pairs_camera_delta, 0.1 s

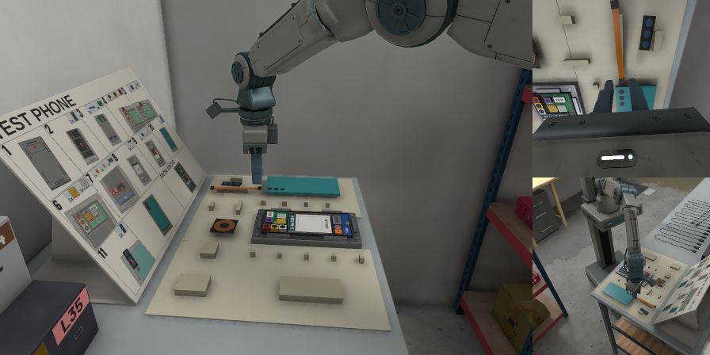R -20 -5 796, 1 90 44, 3 -44 90, 24. Camera 390, -1 -90 -44

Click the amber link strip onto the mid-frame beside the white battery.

position x=+0 y=+3 z=+2 rotation rx=+0.1 ry=+0.0 rz=+0.1
